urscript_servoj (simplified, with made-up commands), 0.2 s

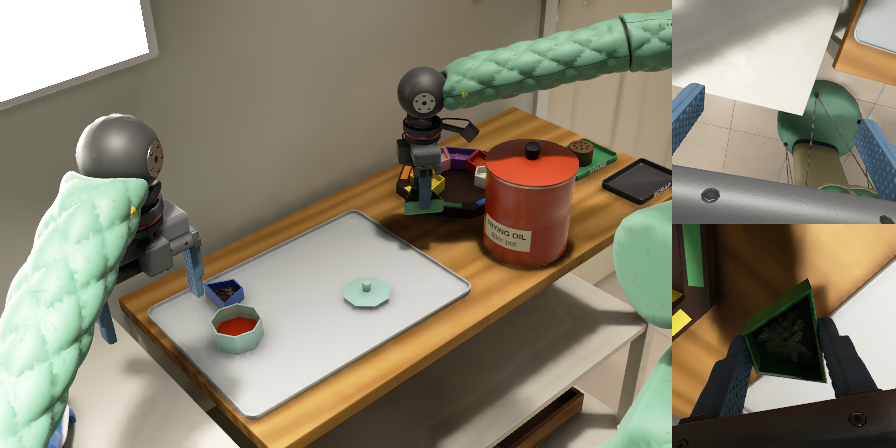R joints 124 48 -125 104 -70 77 -7, 769 -285 95, 0 0 -100, -81 59 0, 48. L joints 118 66 -84 116 -65 112 -124, 584 365 318, 0 0 -100, 0 -100 0, 110. Torso joints 497. Camera -181 707 982, 64 -52 -57, -66 -75 -5
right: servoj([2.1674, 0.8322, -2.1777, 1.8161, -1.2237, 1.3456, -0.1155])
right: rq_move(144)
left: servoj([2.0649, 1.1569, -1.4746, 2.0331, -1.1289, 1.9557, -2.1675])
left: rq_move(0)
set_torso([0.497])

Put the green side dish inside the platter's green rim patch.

right: servoj([2.1291, 0.8989, -2.1493, 1.7565, -1.2647, 1.3983, -0.0429])
right: rq_move(157)
left: servoj([2.0650, 1.1562, -1.4747, 2.0323, -1.1291, 1.9561, -2.1677])
